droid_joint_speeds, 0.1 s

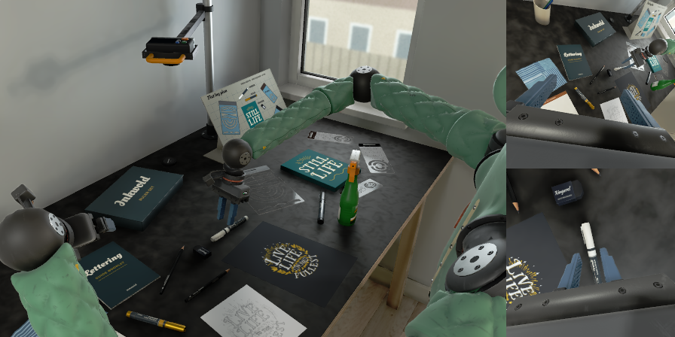R joints 94 36 -106 102 -87 62 -12, 783 -54 57, 6 24 -97, 97 -23 0, 32. L joints 42 57 -7 102 -82 87 -8, 773 467 345, 41 -67 -62, -68 -68 28, 110. Torso joints 684. Base. Camera 174 901 882, 41 -76 -50, -88 -48 1

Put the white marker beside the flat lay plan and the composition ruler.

[-0.13, -0.12, -0.03, -0.12, -0.07, -0.07, -0.08, 0.70, 0.00, 0.00, 0.00, -0.01, 0.00, 0.00, -0.01, 0.00, -0.001, 0.000, 0.000, 0.00]
